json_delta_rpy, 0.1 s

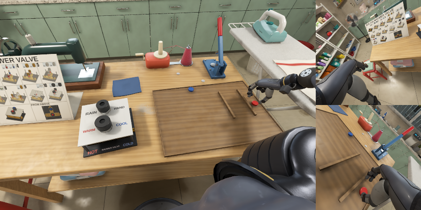R 299 -705 57, 0 0 -100, 100 0 0, 40, tips 15 19 124, 24 75 125, 7 74 125, -10 40 66, -21 39 59. L 291 466 314, 0 0 -100, -98 -18 0, 96, tips 15 12 123, 21 -106 124, 4 -106 125, -13 -107 122, -28 -104 102. Base. Head -30 50. Camera 117 -39 590, 56 -32 -77, -50 -87 0

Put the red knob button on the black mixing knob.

{"right": {"position": {"x": -1.5, "y": -3.7, "z": -0.5}, "rotation": {"roll": 0.2, "pitch": -0.1, "yaw": -0.6}}}
